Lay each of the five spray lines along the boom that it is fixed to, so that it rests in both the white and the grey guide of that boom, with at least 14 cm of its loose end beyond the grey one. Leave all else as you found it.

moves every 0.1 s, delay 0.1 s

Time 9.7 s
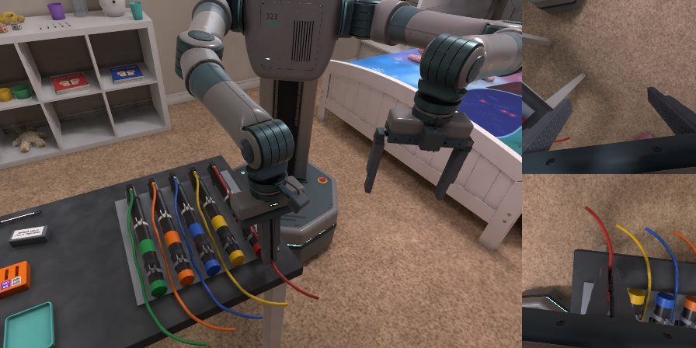C539 R505645355504600492410500457005e465569437 L573616375500600500599500487128e633560434

R499500502499500499521
hold
R498499502
hold
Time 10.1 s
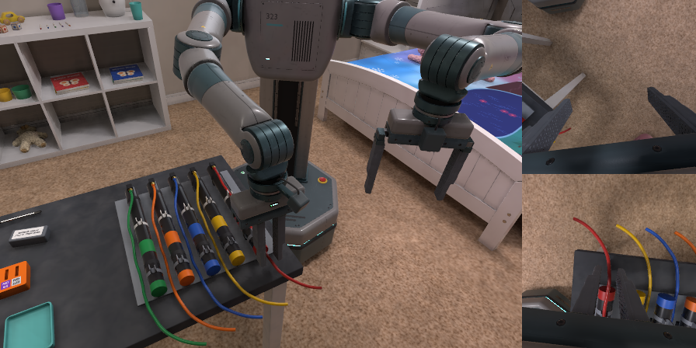C539 R505645355505600491410501457026e464569437 L573616375500600500599500487128e633560434

R498496502
R496486500498500500500
R491476498497500499500
R475478492496500498500
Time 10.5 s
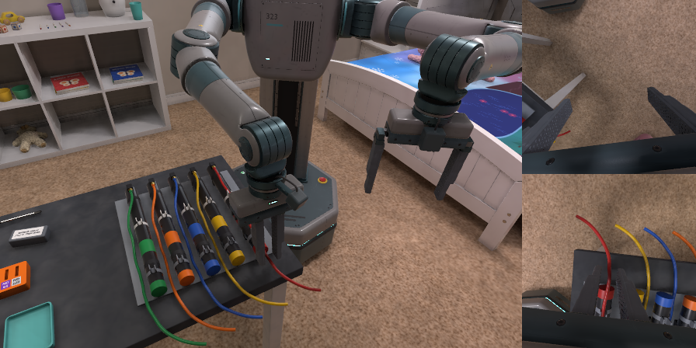C539 R505643355505599490410500457026e463568437 L573616375500600500599500487128e633560434

R459489487496500498500
R451505484497500498500
R453517485497500498500
R466528490
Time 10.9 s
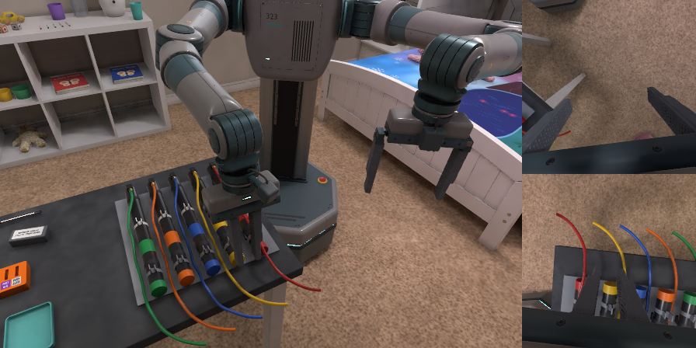C539 R494639351507599487410500457026e454566438 L573616375500600500599500487128e633560434

R479534496
R491530500
R496522501
R498511501
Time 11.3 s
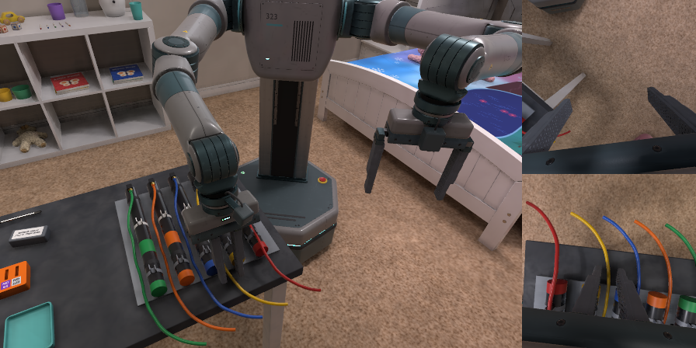C539 R486650348508599485410501457026e451572438 L573616375500600500599500487128e633560434

hold
R499501502
hold
hold
